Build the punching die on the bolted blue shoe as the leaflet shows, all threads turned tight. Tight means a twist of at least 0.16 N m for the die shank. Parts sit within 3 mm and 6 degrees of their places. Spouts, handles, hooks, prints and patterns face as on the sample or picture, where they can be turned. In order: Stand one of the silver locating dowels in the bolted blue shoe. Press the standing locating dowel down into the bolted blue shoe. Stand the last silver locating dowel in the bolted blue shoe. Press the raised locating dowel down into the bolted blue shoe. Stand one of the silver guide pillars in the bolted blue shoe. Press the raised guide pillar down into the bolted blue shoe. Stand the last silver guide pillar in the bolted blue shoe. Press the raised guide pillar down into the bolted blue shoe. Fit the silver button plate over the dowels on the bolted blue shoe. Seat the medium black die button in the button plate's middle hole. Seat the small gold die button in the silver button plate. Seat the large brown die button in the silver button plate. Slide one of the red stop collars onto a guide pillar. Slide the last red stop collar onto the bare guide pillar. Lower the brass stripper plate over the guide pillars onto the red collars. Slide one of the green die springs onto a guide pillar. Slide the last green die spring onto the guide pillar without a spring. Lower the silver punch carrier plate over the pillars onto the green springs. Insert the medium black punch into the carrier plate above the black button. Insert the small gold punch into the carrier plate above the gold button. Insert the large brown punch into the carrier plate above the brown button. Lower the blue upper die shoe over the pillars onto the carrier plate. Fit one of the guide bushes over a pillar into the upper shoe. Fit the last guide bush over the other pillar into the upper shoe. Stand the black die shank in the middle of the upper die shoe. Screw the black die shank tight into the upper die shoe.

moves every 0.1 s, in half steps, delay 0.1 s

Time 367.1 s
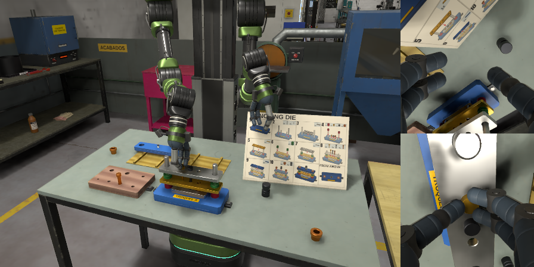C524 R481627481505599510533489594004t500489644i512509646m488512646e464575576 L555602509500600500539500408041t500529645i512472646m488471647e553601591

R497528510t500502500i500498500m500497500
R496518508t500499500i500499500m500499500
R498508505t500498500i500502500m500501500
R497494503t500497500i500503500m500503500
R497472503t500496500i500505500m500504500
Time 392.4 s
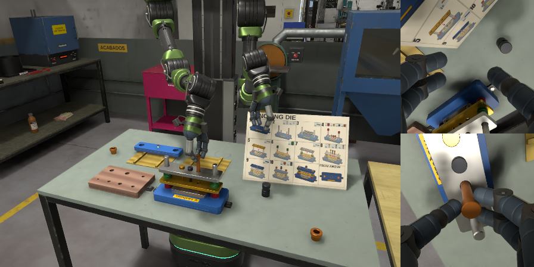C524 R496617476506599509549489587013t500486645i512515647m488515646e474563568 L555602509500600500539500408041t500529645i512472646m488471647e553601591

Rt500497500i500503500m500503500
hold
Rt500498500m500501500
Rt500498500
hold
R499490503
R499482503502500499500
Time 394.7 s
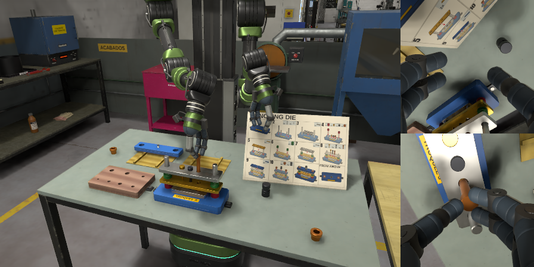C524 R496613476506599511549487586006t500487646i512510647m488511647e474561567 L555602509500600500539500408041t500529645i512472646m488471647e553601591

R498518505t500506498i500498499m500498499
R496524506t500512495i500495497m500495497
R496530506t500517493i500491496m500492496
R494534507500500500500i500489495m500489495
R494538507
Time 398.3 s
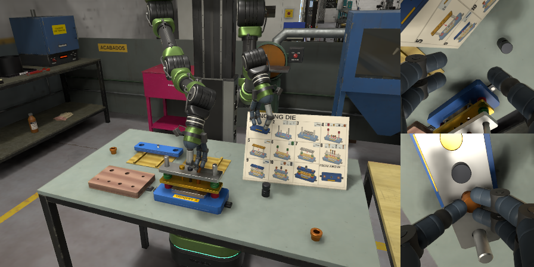C524 R496625475507599510549488587004t500491644i512512646m488512647e474560566 L555601510500600500539500408041t500529645i512472646m488471647e553601591

hold
hold
hold
R494538507t500505498i500492498m500493498
R496526506t500499500i500499500m500499500
R498512505t500498500i500501500m500501500
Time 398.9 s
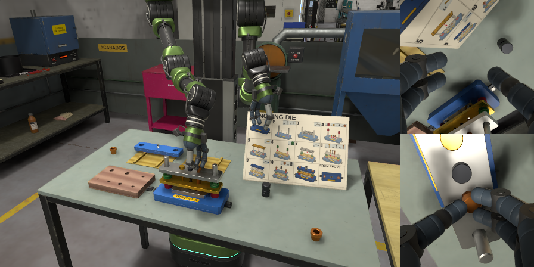C524 R496625475507599510549488587005t500491643i512512646m488513646e474559565 L555601510500600500539500408041t500529645i512472646m488471647e553601591

R499502504t500497500i500503500m500503500
R499496504t500496501i500504501m500504501
R499492504t500493501i500507501m500506501
R500488506t500493501i500507501m500506501
R500486506t500494501i500507501m500506501
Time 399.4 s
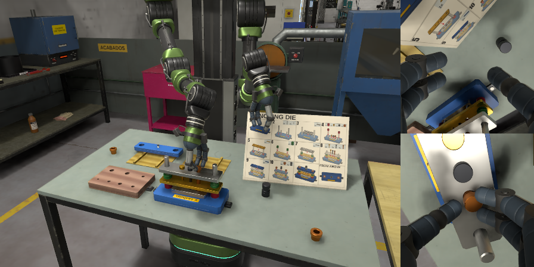C524 R496625475506599511549487586016t500484644i512518646m488518646e474561566 L555602508500600500539500408041t500529645i512472646m488471647e553601591

Ri500502500m500502500
Rt500498501i500499500
Rm500499500
hold
hold
hold
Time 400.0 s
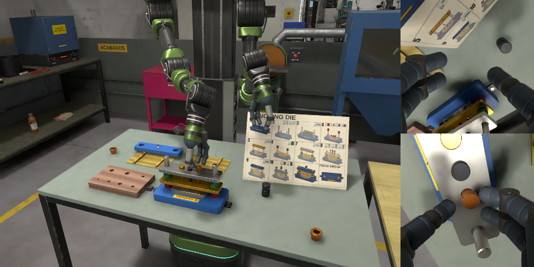C524 R496624475506599511549488586024t500479645i512520646m488520647e474561567 L555602509500600500539500408041t500529645i512472646m488471647e553601591

R500502506496500501500
R503508508492498503500
R503512508
R502516506
R499516504
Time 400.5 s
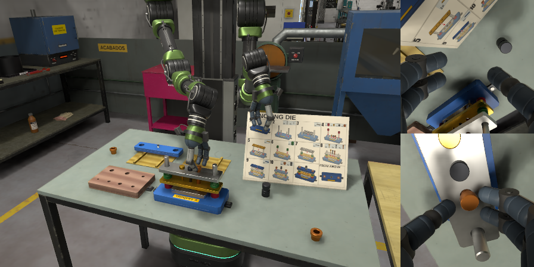C524 R497625476505600508548491587023t500479646i512520646m488520647e474563569 L555602509500600500539500408041t500529645i512472646m488471647e553601591

R499518503
hold
hold
Rt500499500
hold
hold
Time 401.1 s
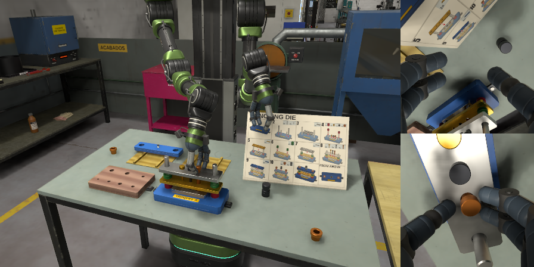C524 R497628476505600507548491587023t500480645i512520646m488520647e474563569 L555602509500600500539500408041t500529645i512472646m488471647e553601591

hold
Rt500503500i500496500m500495500
Rt500504500
Rt500504500i500496500m500494500
Rt500504500i500495500m500494500
Rt500504500i500501500m500494500
Rt500504500i500501500m500494500
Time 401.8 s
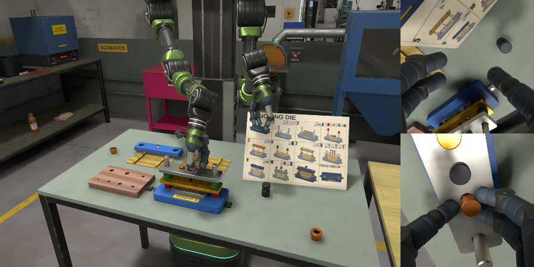C524 R497628476505600508548491587014t500484645i512516647m488514647e474563569 L555602509500600500539500408041t500529645i512472646m488471647e553601591

Rt500501499i500497499m500498499
Rt500506497i500492498m500494497
Rt500507497m500493497
Rt500509497i500493498m500492497
Rt500509497i500493498
hold
Ri500492498
Ri500492497
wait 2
R497488503
R498476505
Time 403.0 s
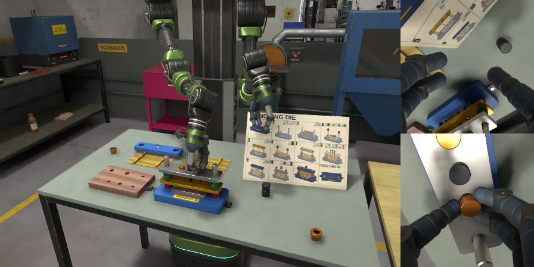C524 R497628476505600508548491587009t500486645i512515646m488511647e474563569 L555602509500600500539500408041t500529645i512472646m488471647e553601591

R497466503t500509496i500492497m500492496
R499460503t500511495i500491496m500491496
R499456504t500513494i500489496
R499456504t500509496
R499466504t500504499i500494499m500496499
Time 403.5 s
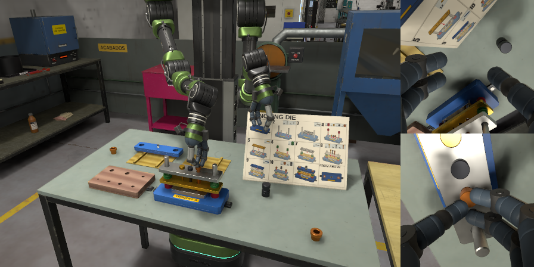C524 R497622476505600507548491587000t500494641i512508644m488504644e474564569 L555602509500600500539500408041t500529645i512472646m488471647e553601591

R499468503t500504499i500496499m500495498
R499470503t500496505i500502503m500501503
R497466503i500501503m500501503
R497466503t500498503m500500502
R498474505t500499500i500501500m500501500
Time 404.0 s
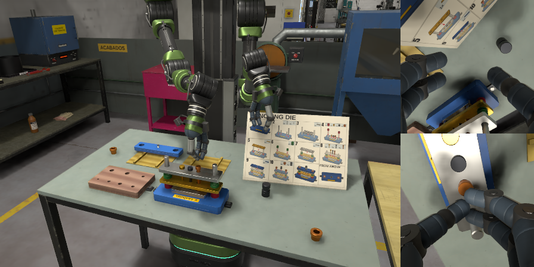C524 R497616476505600507548491587000t500493645i512506646m488505646e474564569 L555602508500600500539500408041t500529645i512472646m488471647e553601591

Rt500506497i500496498m500495498
Rt500512494i500492496m500491496
Rt500514494i500490496m500489495
R499498503501500502500t500507497i500495498m500494497
R500492500505500509500t500500501i500500501m500499500
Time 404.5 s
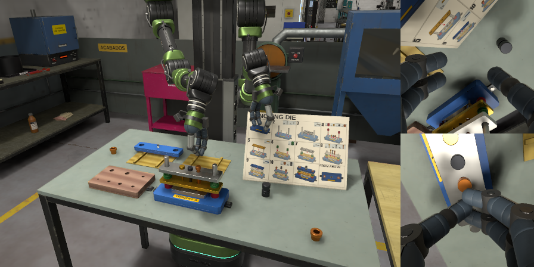C524 R497613476505600508548491587000t500497643i512504645m488503645e474564569 L555602509500600500539500408041t500529645i512472646m488471647e553601591

R503492497511500517500t500499501i500501501
R504500494515500522500m500499500
R504512492515500524500i500499500
R502516495514500520500m500498499
R501508502
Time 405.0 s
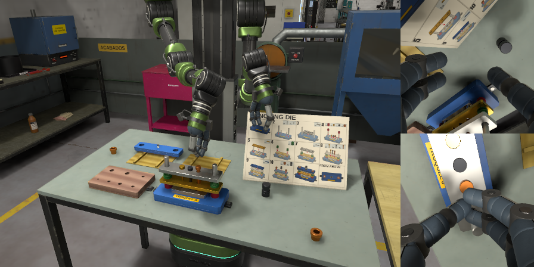C524 R497613475494599515549490586000t500495645i512505646m488504646e479552563 L555602509500600500539500408041t500529645i512472646m488471647e553601591

R498502507505500507500e513416476
Re505460492
hold
hold
hold
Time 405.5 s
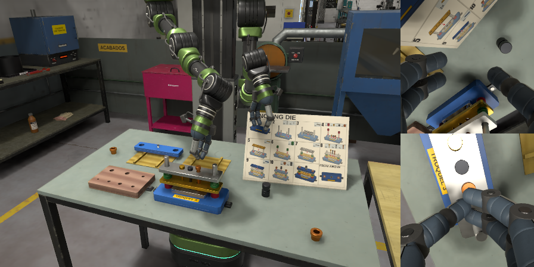C524 R498615474488597519550490586000t500495645i512505646m488504646e482535557 L555602509500600500539500408041t500529645i512472646m488471647e553601591

hold
hold
R496494508e495514504
R494492507e495520508
R495492508e501492496
R495494508e503474490
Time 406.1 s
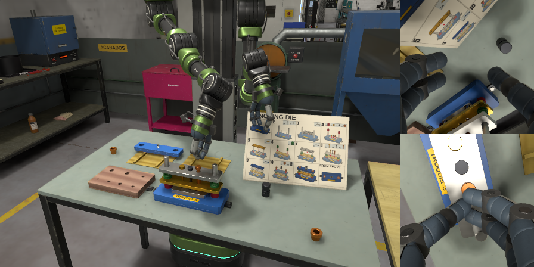C524 R497614474488597519550490586000t500495645i512505646m488504646e482537557 L555602509500600500539500408041t500529645i512472646m488471647e553601591

Re503472490
hold
R496496508500500500500
hold
hold
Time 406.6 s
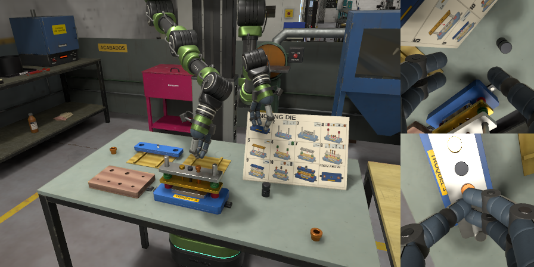C524 R497614474488597519550489586000t500495645i512505646m488504646e482533557 L555602509500600500539500408041t500529645i512472646m488471647e553600592

hold
R498490505e499528503
R496484506e496540506
R498486507499500504500e504498499
R498488507e509468490
R499492509499500504500
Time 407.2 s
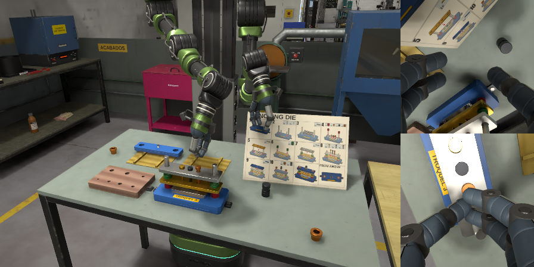C524 R497612474487597519550490586000t500495645i512505646m488504646e482537557 L555602509500600500539500408041t500529645i512472646m488471647e553601592

hold
hold
hold
R496498508
hold
hold
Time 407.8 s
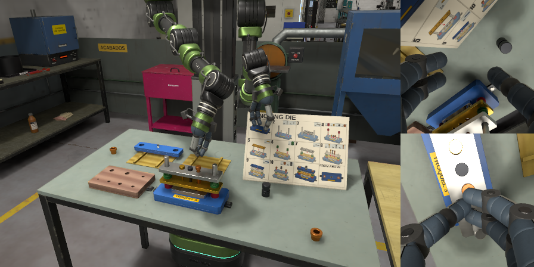C524 R497612474485597519550491586000t500495645i512505646m488504646e483532556 L555602509500600500539500408041t500529645i512472646m488471647e553601591

hold
hold
R495508504498502494500e487566517
R493516509495502487500t500497500i500503500m500502500e473624536
R490526514493500481500t500491501i500509501m500509501e464644547
R489526517490500478500t500487501i500513501m500514501e463618545
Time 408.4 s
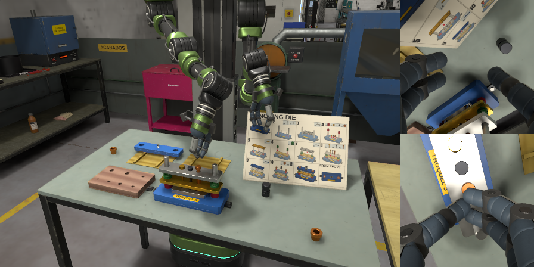C524 R497614474489598518551490586000t500494645i512506646m488504646e482540558 L555602509500600500539500408041t500529645i512472646m488471647e553601591

R490528514490500478500t500488500i500511500m500513500
R491528512490500478500t500493500m500508500
R495528510491500482500
R495526508495502485500
R496524506
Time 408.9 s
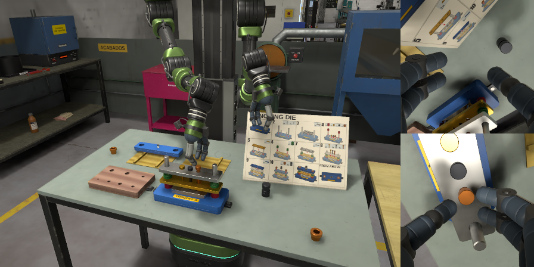C524 R496620476503599512549488586020t500481645i512518646m488518647e475560567 L555602509500600500539500408041t500529645i512472646m488471647e553601591

R497522503
R499516503
hold
hold
hold
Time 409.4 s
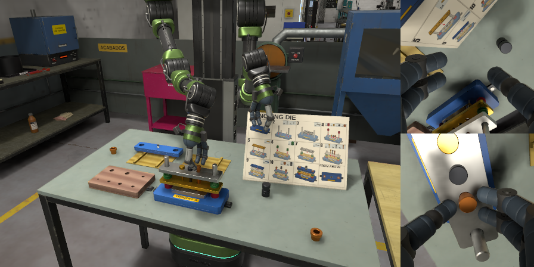C524 R496624476506599511549487586020t500481645i512518646m488518647e474562568 L555602509500600500539500408041t500529645i512472646m488471647e553601591

R499498503498498501500t500504500i500496500m500496500
R500498500m500495500
Rt500505500i500496500m500495500
Rt500505500i500495500m500495500
Rt500504500m500495500
R499498503t500505500i500495500m500495500
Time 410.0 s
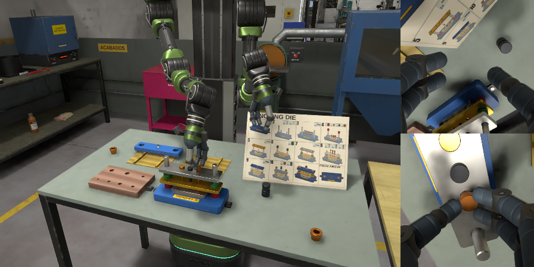C524 R496624476506599511549488586009t500486645i512513646m488512647e474562568 L555602509500600500539500408041t500529645i512472646m488471647e553601591

R499500503t500499500i500495500m500494500
R501502502i500495500m500494500
R499504503t500504499i500498499m500497499
R499506503t500510496i500495497m500494496
Rt500515494i500491496m500490495
